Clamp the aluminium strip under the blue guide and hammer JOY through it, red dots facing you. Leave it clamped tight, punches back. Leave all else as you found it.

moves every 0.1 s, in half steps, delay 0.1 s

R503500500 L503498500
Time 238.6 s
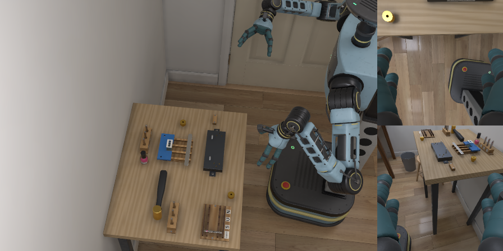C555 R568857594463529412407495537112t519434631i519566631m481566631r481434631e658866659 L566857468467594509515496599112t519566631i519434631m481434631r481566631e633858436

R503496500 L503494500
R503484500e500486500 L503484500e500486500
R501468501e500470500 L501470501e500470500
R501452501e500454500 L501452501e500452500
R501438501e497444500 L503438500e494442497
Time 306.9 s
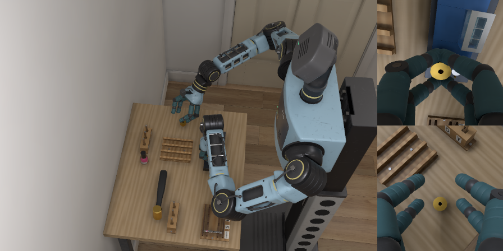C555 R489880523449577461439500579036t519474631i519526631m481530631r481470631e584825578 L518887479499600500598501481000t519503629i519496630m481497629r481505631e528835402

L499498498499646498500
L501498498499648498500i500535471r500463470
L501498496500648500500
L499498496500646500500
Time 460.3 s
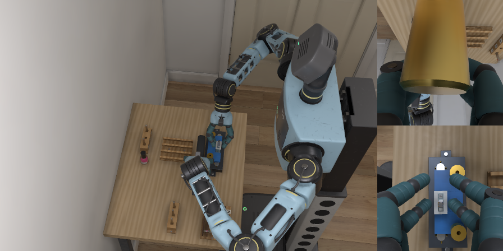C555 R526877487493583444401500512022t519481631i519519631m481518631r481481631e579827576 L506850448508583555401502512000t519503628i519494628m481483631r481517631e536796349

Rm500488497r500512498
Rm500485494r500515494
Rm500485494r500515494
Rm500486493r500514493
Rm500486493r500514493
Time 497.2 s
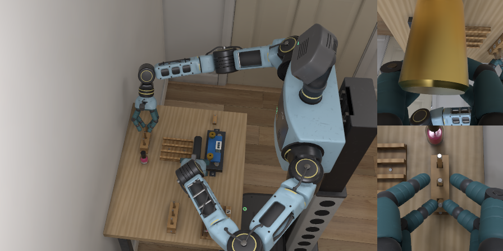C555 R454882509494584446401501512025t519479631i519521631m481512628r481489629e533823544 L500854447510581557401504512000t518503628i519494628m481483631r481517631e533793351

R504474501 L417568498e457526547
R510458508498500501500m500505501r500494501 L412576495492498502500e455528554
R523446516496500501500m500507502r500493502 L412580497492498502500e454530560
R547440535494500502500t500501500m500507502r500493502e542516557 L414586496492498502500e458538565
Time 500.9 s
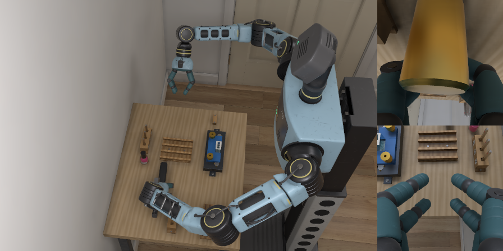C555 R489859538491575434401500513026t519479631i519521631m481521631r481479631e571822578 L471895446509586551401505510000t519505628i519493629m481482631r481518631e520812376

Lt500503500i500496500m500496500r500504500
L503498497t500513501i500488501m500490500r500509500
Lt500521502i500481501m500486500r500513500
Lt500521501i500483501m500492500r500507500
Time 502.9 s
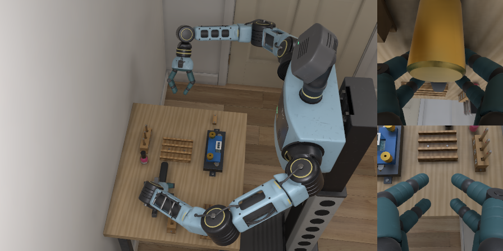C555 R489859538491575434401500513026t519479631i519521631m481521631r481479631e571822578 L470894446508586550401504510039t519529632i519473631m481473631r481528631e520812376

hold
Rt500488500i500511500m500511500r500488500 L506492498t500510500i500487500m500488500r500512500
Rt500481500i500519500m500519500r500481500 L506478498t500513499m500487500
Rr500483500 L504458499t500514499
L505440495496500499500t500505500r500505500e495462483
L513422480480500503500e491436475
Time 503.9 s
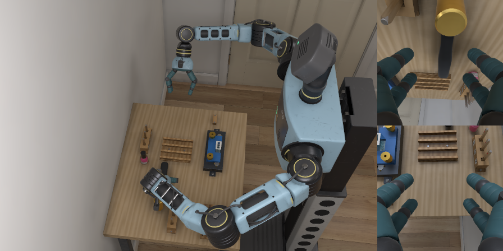C555 R489859538491575434401500513063t519460631i519540631m481540631r481460631e571822578 L474876440506594532400503509064t519540631i519460631m481460631r481540631e520794368

L554408409434500508500
L552420411432498508500e505426496
L546436417434498508500e500436508
L535458439445500505500
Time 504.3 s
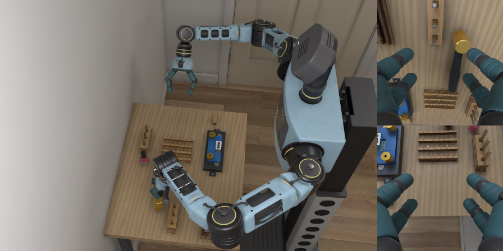C555 R489859538491575434401500513063t519460631i519540631m481540631r481460631e571822578 L482861425500600496400500507063t519540631i519460631m481460631r481540631e521781365

L522478461459500503500
hold
L506498492488500501500
hold
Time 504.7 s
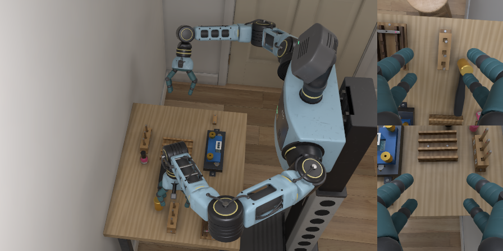C555 R489859538491575434401500513063t519460631i519540631m481540631r481460631e571822578 L486857418498597475400500507063t519540631i519460631m481460631r481540631e520778367

hold
hold
hold
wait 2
R499498498 L501502498
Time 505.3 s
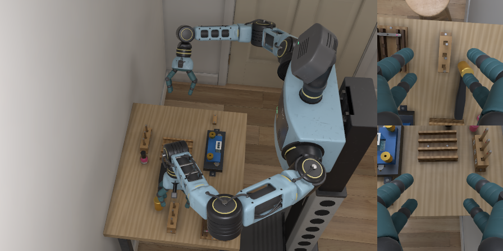C555 R489859538491575434401500513063t519460631i519540631m481540631r481460631e571822578 L486857418498596474400500507063t519540631i519460631m481460631r481540631e520778368

hold
hold
hold
hold
hold
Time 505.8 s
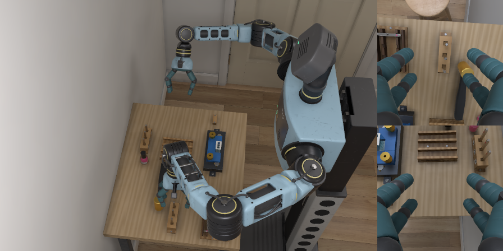C555 R489859538491575434401500513063t519460631i519540631m481540631r481460631e570822578 L486858418498596474400500507063t519540631i519460631m481460631r481540631e520778368

hold
hold
hold
hold
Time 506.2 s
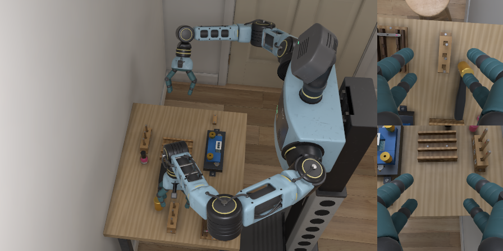C555 R489859538491575434401500513063t519460631i519540631m481540631r481460631e570822578 L486858418498596474400500507063t519540631i519460631m481460631r481540631e520778368

hold
hold
hold
hold
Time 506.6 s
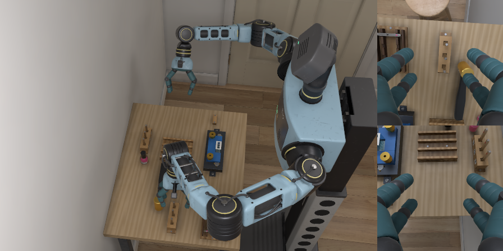C555 R489859538491575434401500513063t519460631i519540631m481540631r481460631e570822578 L486858418498596474400500507063t519540631i519460631m481460631r481540631e520778368

done
